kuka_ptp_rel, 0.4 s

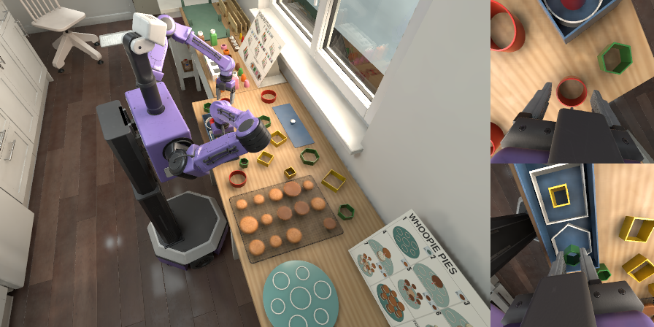R joints 129 28 63 135 -47 -74 33, 297 -56 926, 0 0 -100, 99 -16 0, 29. L joints 143 38 18 109 -25 -67 -101, 449 266 893, -15 -11 -98, -58 81 0, 77. Torso joints 702. Base. Camera -15 -883 1928, 28 53 -80, 89 -46 0

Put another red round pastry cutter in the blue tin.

R: PTP_REL {A1 -3.51, A2 -1.76, A3 -2.78, A4 0.09, A5 -7.00, A6 3.27, A7 1.35}
R: GRIP(15.8)
L: PTP_REL {A1 -0.07, A2 -0.14, A3 0.00, A4 0.10, A5 -0.08, A6 0.22, A7 0.03}
L: GRIP(46.6)
